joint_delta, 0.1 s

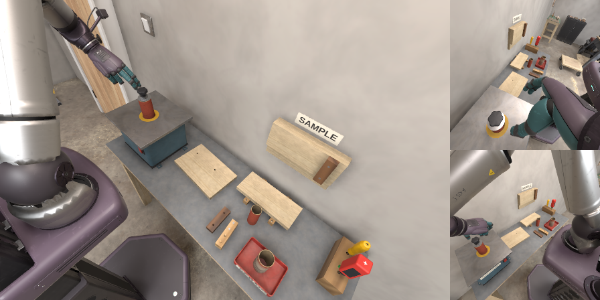R joints -38 37 22 87 135 -86 -7, 443 295 435, 36 4 -93, -4 -100 -6, 83, tips 15 -3 124, 24 95 125, 6 96 125, -10 40 66, -22 39 60. Torso joints 834. Base. Camera 96 -393 876, 54 35 -76, 61 -79 7

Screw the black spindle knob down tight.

R467411504652402576552499t500500500i500500500m500500500r500500500l500500500 B500500500
